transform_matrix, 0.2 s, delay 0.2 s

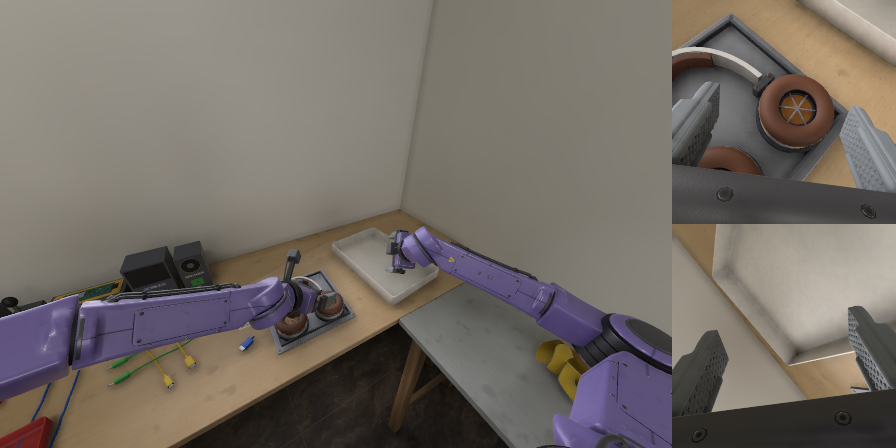R 596 -417 122, 72 -17 -67, -57 39 -72, 94. L 548 -141 110, 52 -58 -63, -75 -66 0, 94. Base. Camera 134 -34 571, 80 -32 -51, -38 -93 0
right matrix: -0.387 -0.571 0.724 0.596 -0.903 0.393 -0.173 -0.417 -0.186 -0.721 -0.668 0.122; gripper: 0.094
left matrix: 0.416 -0.749 0.515 0.548 -0.473 -0.662 -0.581 -0.141 0.777 -0.002 -0.630 0.110; gripper: 0.094
base: 0.000 0.000 0.000

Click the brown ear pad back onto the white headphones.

right matrix: -0.388 -0.571 0.724 0.595 -0.903 0.393 -0.174 -0.416 -0.185 -0.721 -0.668 0.122
left matrix: 0.419 -0.749 0.513 0.530 -0.473 -0.662 -0.581 -0.075 0.775 0.001 -0.632 0.158
